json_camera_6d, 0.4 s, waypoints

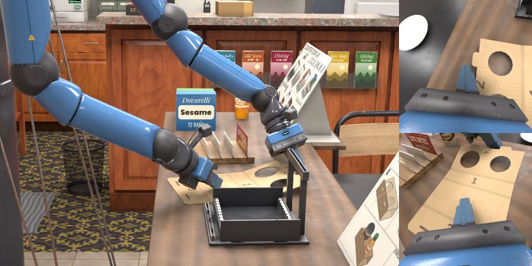R 40 121 1630, 55 41 73, 74 17 -65, 0. L 260 103 1686, 39 87 -30, -92 36 -17, 0. Base. Camera 543, 1 -97 -25
{"right": {"position": [0.040, 0.121, 1.630], "rotation": [0.391, -0.895, 0.214, 0.739, 0.167, -0.653], "gripper": 0.000}, "left": {"position": [0.260, 0.103, 1.686], "rotation": [0.039, -0.347, -0.937, -0.918, 0.357, -0.171], "gripper": 0.000}, "base": [0.000, 0.000, 0.000]}

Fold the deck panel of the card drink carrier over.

{"right": {"position": [0.038, 0.128, 1.632], "rotation": [0.403, -0.887, 0.226, 0.740, 0.171, -0.650], "gripper": 0.000}, "left": {"position": [0.258, 0.107, 1.685], "rotation": [0.045, -0.346, -0.937, -0.921, 0.348, -0.173], "gripper": 0.000}, "base": [0.000, 0.000, 0.000]}
